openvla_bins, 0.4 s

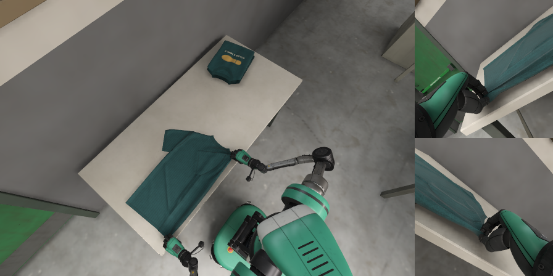R 170 131 1489, -40 6 92, -68 -69 -25, 0, tips 16 44 122, 20 59 125, 5 58 125, -12 53 122, -28 55 109. L -209 572 1298, -39 6 92, 67 70 25, 1, tips 16 -42 123, 19 -59 126, 3 -58 126, -13 -51 122, -28 -53 109. Base. Camera 2248, 0 -40 -92

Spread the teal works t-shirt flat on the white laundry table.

128 128 128 128 128 128 60 125 95 139 129 147 133 128 140 131 128 136 128 127 137 128 129 129 128 128 128 128 59 124 161 139 130 108 134 128 113 132 128 117 128 128 120 128 128 128 128
